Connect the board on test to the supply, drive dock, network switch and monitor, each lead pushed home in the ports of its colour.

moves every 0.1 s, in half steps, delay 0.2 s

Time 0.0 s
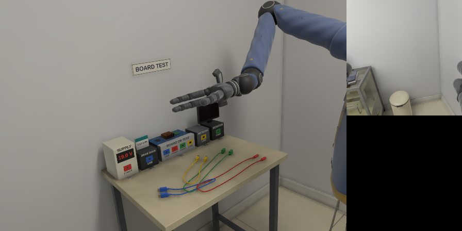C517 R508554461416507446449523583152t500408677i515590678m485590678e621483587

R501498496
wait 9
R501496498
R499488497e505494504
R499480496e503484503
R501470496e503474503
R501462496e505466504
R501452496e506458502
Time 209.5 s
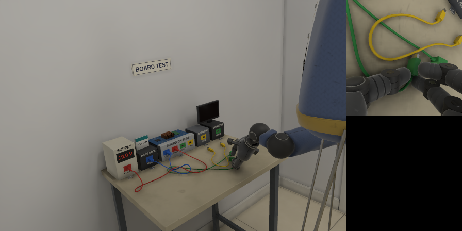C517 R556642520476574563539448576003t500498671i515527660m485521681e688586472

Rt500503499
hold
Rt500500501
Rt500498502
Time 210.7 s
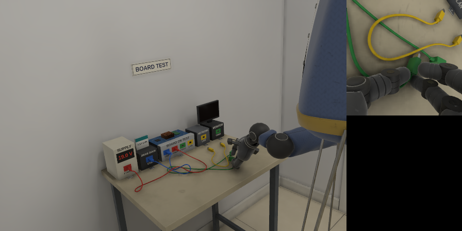C517 R556641520476574563539447576004t500497672i515527660m485519681e688587472

Rt500505498m500482494
Rt500504499
Rt500502500
hold
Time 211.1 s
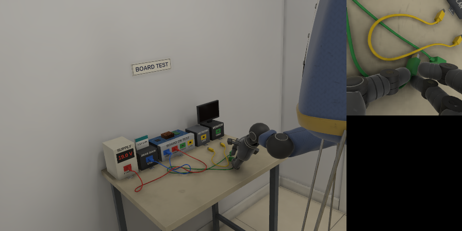C517 R556641520476574563538447576001t500499669i515527660m485519681e687587472

Rt500501501
Rt500502500
R495498494497500503500t500501501
R494486494t500499502
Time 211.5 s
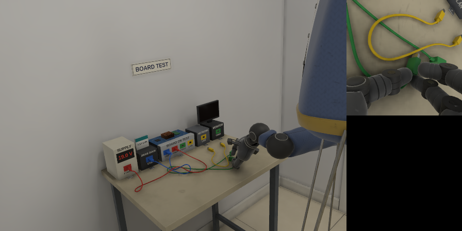C517 R556641520476574563538447576000t500500670i515527660m485519681e687587472

R489474496494500506500t500498502
R484464499491500510500t500499501m500485495
R480466502489500513500t500501499m500485495
R476470503489500515500t500504496m500485495e538466531
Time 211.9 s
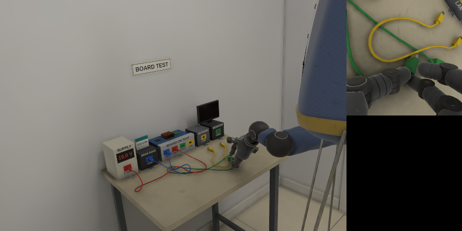C517 R555638520474575561540450577001t500497673i515527660m485512680e688586473

R474474502487500515500m500484495e544462533
R470474501486500517500t500506496e544472506
R470478503486500517500e541492463
R473482500486500517500e532512426
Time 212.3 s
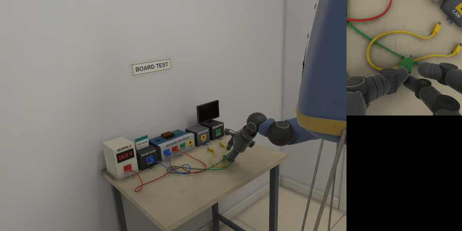C517 R549633521468577555545461581000t500494673i515527660m485507680e694580479

R475486500486500517500e519524407
R477488501486500517500e503530404
R478490504486500517500
R478490504486500517500
